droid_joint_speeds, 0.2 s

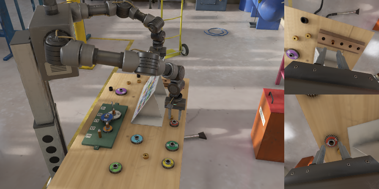R joints 82 18 -123 60 -56 10 74, 612 -256 54, 0 0 -100, -89 45 0, 42. L joints 92 12 -121 59 -64 17 27, 641 204 153, -1 -1 -100, 92 -39 0, 33. Torso joints 925. Base. Camera 204 -1325 988, 17 81 -56, 97 -22 -2

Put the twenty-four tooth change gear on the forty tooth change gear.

[0.00, -0.01, 0.00, -0.01, 0.00, 0.00, 0.00, 0.61, -0.31, -0.17, -0.07, -0.50, 0.15, 0.03, -0.03, 0.70, 0.001, 0.000, 0.000, 0.00]
